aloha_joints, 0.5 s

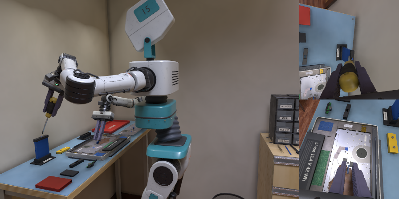R joints 43 25 -59 107 -115 75 -25, 399 37 50, 1 54 -84, 100 -2 0, 16. L joints 78 77 -58 126 -100 86 149, 462 322 267, 50 -5 -87, 85 22 48, 33. Torso joints 379. Base. Camera -278 1112 449, 30 -94 -14, -95 -30 -2
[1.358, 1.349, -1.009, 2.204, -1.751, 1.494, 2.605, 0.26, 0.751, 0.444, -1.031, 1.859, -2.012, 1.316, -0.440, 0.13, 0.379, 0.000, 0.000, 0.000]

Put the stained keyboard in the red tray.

[1.358, 1.350, -1.008, 2.204, -1.751, 1.494, 2.605, 0.18, 0.729, 0.445, -1.045, 1.837, -2.029, 1.285, -0.463, 0.13, 0.379, 0.000, 0.000, 0.000]
